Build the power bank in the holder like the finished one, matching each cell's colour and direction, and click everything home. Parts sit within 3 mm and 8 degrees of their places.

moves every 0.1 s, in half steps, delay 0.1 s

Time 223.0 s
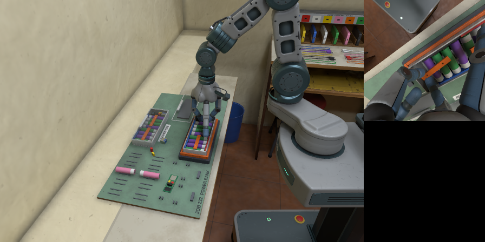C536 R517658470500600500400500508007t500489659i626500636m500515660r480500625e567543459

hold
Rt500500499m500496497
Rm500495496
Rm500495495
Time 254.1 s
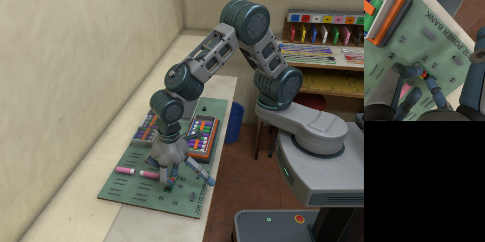C536 R485662398500600500466500406017t500482657i626500636m500518658r480500625e536553426

hold
hold
Rt500509500m500489498
Rt500510499
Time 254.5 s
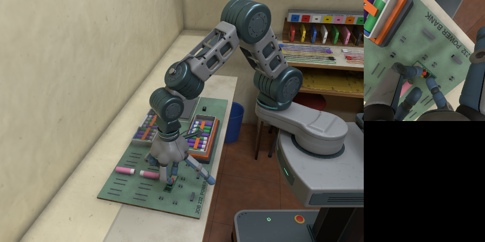C536 R485661398500600500466500406014t500483657i626500636m500516658r480500625e536553426

Rt500509499
hold
Rm500499500
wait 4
R500498500
hold
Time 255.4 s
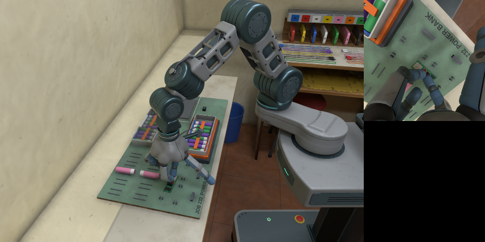C536 R485661398500600500466500406000t500491657i626500636m500509657r480500625e537553426

R500508500
R501520502
R501522502
R500518500
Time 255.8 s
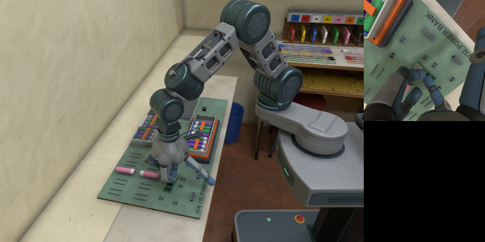C536 R485663398500600500466500406000t500492656i626500636m500509657r480500625e536554426

R500518500t500500501m500497499
R502516499m500496498
R502508499t500499502m500494498
R500500500m500493497
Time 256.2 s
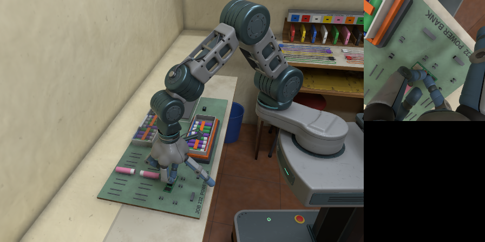C536 R485663398499600500465499406000t500493656i626500636m500509657r480500625e536554426

R500494500t500498502m500491496
R500490500m500491496
R501486502t500500499m500498499
R500484500t500502498m500501500
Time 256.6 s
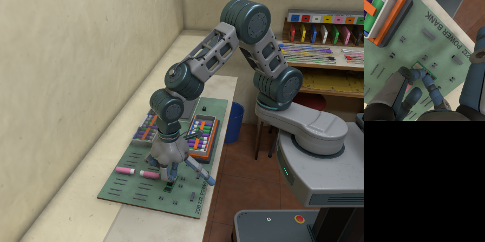C536 R485661398500600500466500406000t500490659i626500636m500505656r480500625e537553426

R500490500
R500496500m500501500
hold
hold
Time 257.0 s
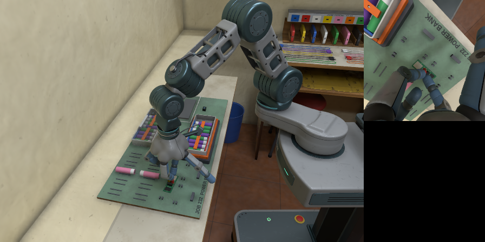C536 R485659398500600500466500406000t500491657i626500636m500508657r480500625e537553427

Rt500490500m500510500
Rt500487500
Rm500510500
Rm500508501
hold
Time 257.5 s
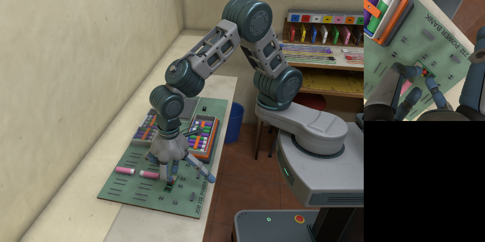C536 R485659398500600500466500406020t500479657i626500636m500518657r480500625e537553427

hold
hold
hold
hold
R496484515499502498500
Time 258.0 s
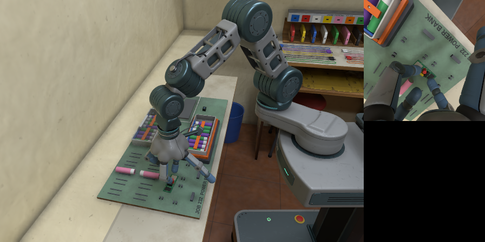C536 R485659398500600500466500406025t500478657i626500636m500522657r480500625e537553427

R493470537498504496500
R488478572497506493500
R480494602498508490500
R476504622497510488500
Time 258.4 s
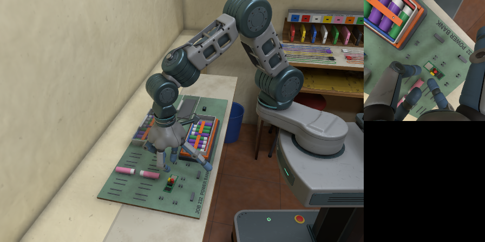C536 R483655412505600498462500408025t500478657i626500636m500522657r480500625e537552435

R478508626495510489500
R478512626495512489500
R479514619495512489500
R482512597496508491500
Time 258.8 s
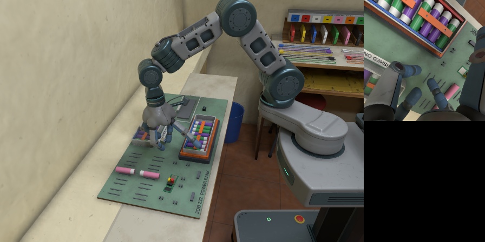C536 R478658438513599493454500411025t500478657i626500636m500522657r480500625e531556447

R488508572497506495500
R494504538
hold
R500500500500500500500
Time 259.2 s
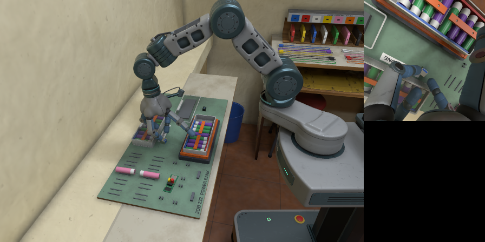C536 R476659448515598492452500412025t500478657i626500636m500522657r480500625e529559453

hold
hold
R499516498
R499530498
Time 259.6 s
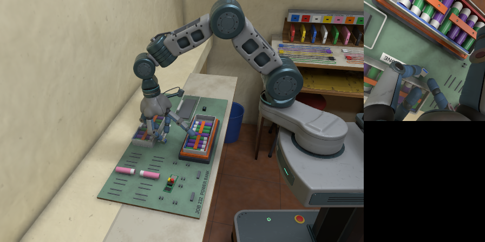C536 R476660448515598491452500412025t500478657i626500636m500522657r480500625e528560453

R499530498e493516503
R502520499
R502510499
hold
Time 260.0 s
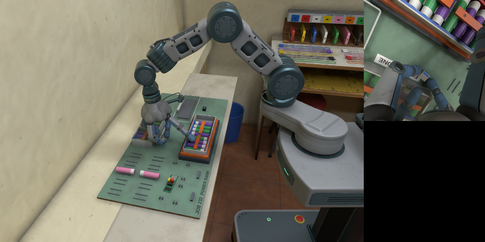C536 R476665448515598491452500412025t500478657i626500636m500522657r480500625e527562453

hold
R500500500
Rt500504500m500496500
hold
hold
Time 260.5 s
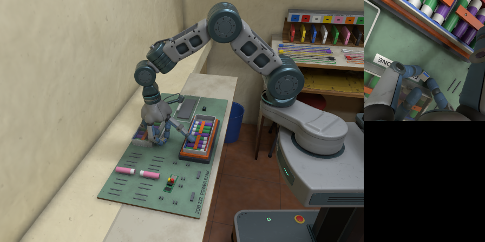C536 R476665448515598491452500412020t500481657i626500636m500519657r480500625e527562453

hold
Rt500502500
Rm500498500
Rt500503500m500497499
Rm500496499
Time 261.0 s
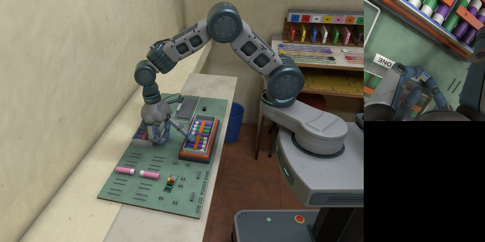C536 R476665448515598491452500412018t500482658i626500636m500519658r480500625e527562453

Rm500496498
Rt500502498m500495498
R500500500
Rt500502497m500495497
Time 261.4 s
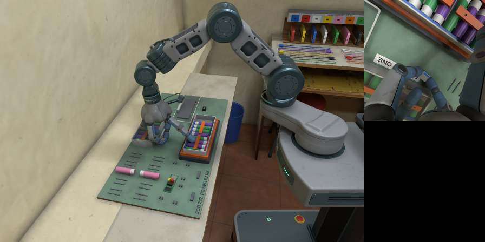C536 R476665448515598491452500412017t500482658i626500636m500518658r480500625e527562453

hold
R500498500500504500500
R501490497500516500500
R505482496500532500500
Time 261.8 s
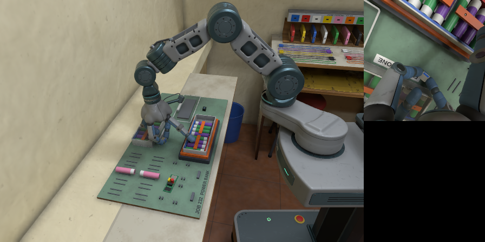C536 R476664448515598491450500414017t500482656i626500636m500517657r480500625e527561453

R507484492500558500500
R510490489500578500500
R511494486500590500500
R512496483500596500500
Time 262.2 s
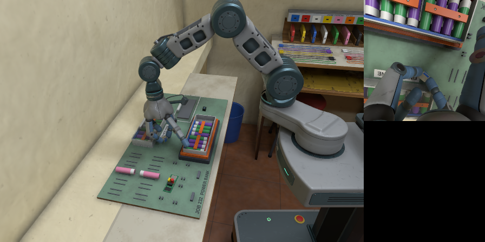C536 R477662446509599486416500445017t500482656i626500636m500517657r480500625e532557454

R514498482500598500500
R512500483498598501500
R512502483498598501500
R512502483499596498500
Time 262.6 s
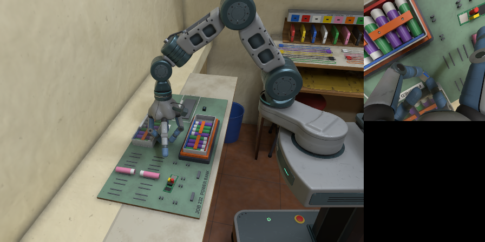C536 R480661442497599483401500515017t500482656i626500636m500517657r480500625e538551452

R512504483499586498500e522486485
R509508487500574500500e518490487
R507512492500552500500
R503514492500530500500
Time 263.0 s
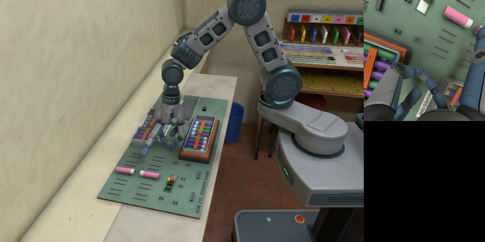C536 R482663439488599487427500569017t500482656i626500636m500517657r480500625e541549449

R500510496500514500500
R502504499
hold
hold
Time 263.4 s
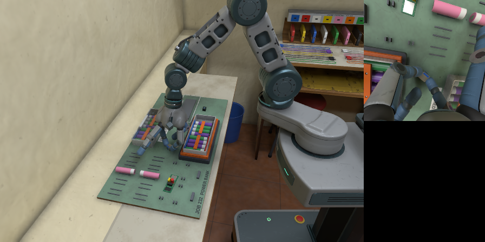C536 R482665438487599489434500575017t500482656i626500636m500517657r480500625e541549448

Rt500494502m500506500
Rt500491503m500509500
Rt500488503m500510499
Rt500497501m500504500
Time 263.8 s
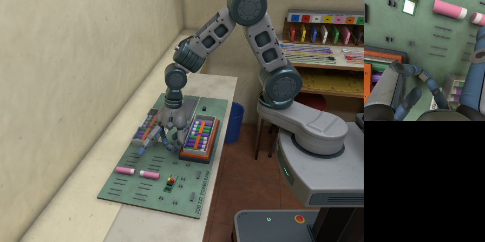C536 R482665438487599489434500575032t500474659i626500636m500524657r480500625e541549448

Rt500503499m500499501
Rt500506498m500496501
hold
hold
